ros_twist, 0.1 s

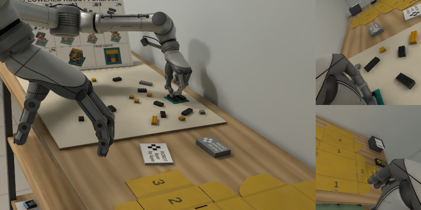R 492 -400 280, 0 0 -100, 100 0 0, 104, tips 9 -10 133, 25 112 135, 7 113 135, -11 113 131. L 695 448 34, -3 -11 -99, -63 78 -7, 1, tips 18 -38 122, 19 -63 124, 7 -48 68, -11 -45 60. Base. Camera 619 -997 598, 2 92 -39, 100 2 8

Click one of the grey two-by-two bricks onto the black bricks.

right_twist: {linear: {x: 0.000, y: 0.000, z: 0.000}, angular: {x: 0.00, y: 0.00, z: 0.00}}
right_gripper: {position: 0.104}
right_thumb: {thumb_x: 0.000, thumb_y: 0.000, thumb_z: 0.000}
right_index: {index_x: 0.000, index_y: 0.000, index_z: 0.000}
right_middle: {middle_x: 0.000, middle_y: 0.000, middle_z: 0.000}
right_ring: {ring_x: 0.000, ring_y: 0.000, ring_z: 0.000}
left_twist: {linear: {x: 0.001, y: -0.002, z: -0.020}, angular: {x: 0.00, y: 0.00, z: 0.00}}
left_gripper: {position: 0.000}
left_thumb: {thumb_x: 0.000, thumb_y: 0.000, thumb_z: 0.000}
left_index: {index_x: 0.006, index_y: 0.019, index_z: -0.014}
left_middle: {middle_x: 0.000, middle_y: 0.000, middle_z: 0.000}
left_ring: {ring_x: 0.000, ring_y: 0.000, ring_z: 0.000}
cmd_vel: {linear: {x: 0.000, y: 0.000}, angular: {z: 0.00}}
